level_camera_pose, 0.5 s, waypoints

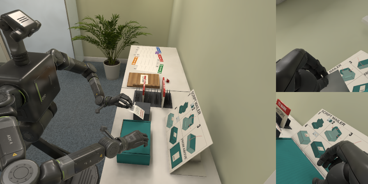R 31 731 593, 29 88 37, 77 -44 45, 28, tips 15 23 125, 21 65 125, 4 68 125, -12 68 122, -27 61 109. L -23 713 848, 90 27 -35, -23 96 16, 0, tips 15 -41 124, 22 -52 125, 4 -51 126, -12 -46 121, -27 -49 109. Base. Camera 877, 2 58 82, 100 -4 0
R508683398529588537577456545028t500500500i500500500m500500500r500500500l500500500 L494678462590527465477596516000t500500500i500500500m500500500r500500500l500500500 B500500500

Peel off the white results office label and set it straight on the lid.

R509682397529589537577456546009t500511500i500492500m500490500r500488500l500497500 L497678431591527467477596516000t501488495i499508497m500504498
